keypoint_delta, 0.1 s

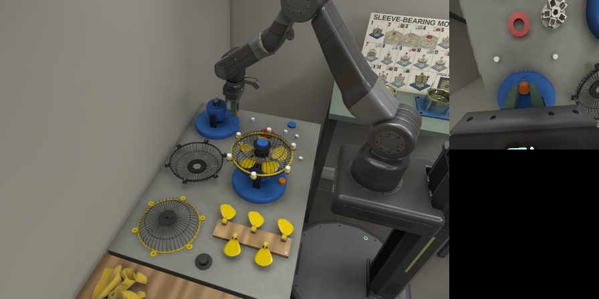R 28 771 1023, 0 100 0, -31 0 -95, 22. Base. Camera 862, -1 69 72, 100 2 0

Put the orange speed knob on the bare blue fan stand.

R500515500494499478508499520 B500500500
